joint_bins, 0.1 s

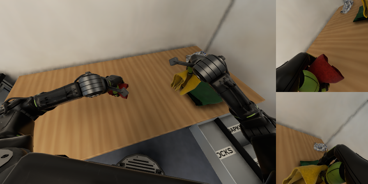R joints 53 33 -44 121 14 -102 58, 536 -180 1044, 34 -8 -94, 91 -21 34, 2, tips 7 40 122, 22 54 124, 4 60 126, -13 54 122, -28 54 109. L joints 47 51 -53 137 33 -88 60, 424 160 959, 13 -1 -99, -98 14 -13, 26, tips 15 -28 124, 21 -69 125, 4 -69 125, -13 -64 122, -28 -66 109. Torso joints 429. Base. Head 9 52. Camera 98 11 1391, 61 9 -78, 15 -99 0

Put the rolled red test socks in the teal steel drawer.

128 128 128 128 128 128 128 0 128 128 128 128 128 128 128 128 128 128 128 128 128 128 128 128 128 128 128 128 128 128 67 128 128 128 128 128 128 128 128 128 128 128 128 128 128 128 128 129 126 126 128 128
